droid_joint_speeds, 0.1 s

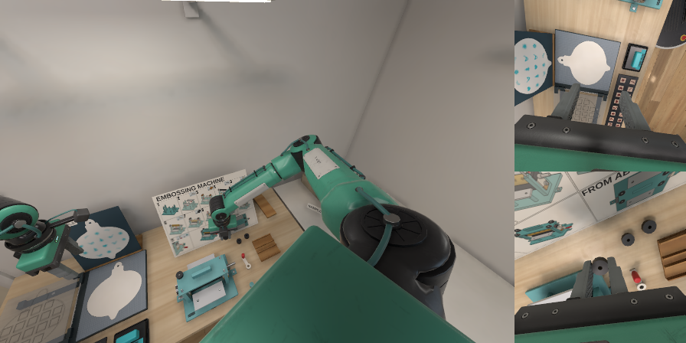R joints 70 44 -110 98 67 -59 -86, 517 -245 91, 1 0 -100, -52 -86 -1, 22. L joints 102 33 -115 96 -82 70 -48, 608 157 333, 0 0 -100, -95 31 0, 59. Torso joints 864. Base. Camera 118 -59 843, 54 -52 -66, -69 -73 0

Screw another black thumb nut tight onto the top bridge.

[0.18, -0.04, -0.02, 0.26, 0.04, -0.16, -0.47, 1.00, 0.00, 0.00, 0.00, 0.00, 0.00, 0.00, 0.00, 0.46, 0.000, 0.000, 0.000, 0.00]
